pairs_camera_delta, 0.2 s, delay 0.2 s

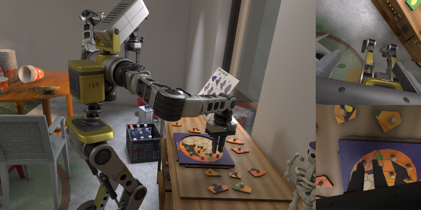R 244 183 932, -6 94 35, -95 5 -30, 18. L -155 -254 1365, -6 94 34, 61 31 -73, 110. Base. Camera 549, 6 -94 -34

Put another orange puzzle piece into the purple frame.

R: position x=+48 y=+34 z=-75 rotation rx=-0.2 ry=+0.0 rz=-0.1 | L: position x=+0 y=+0 z=+0 | base forward=+0 left=+0 turn_left=+0.0
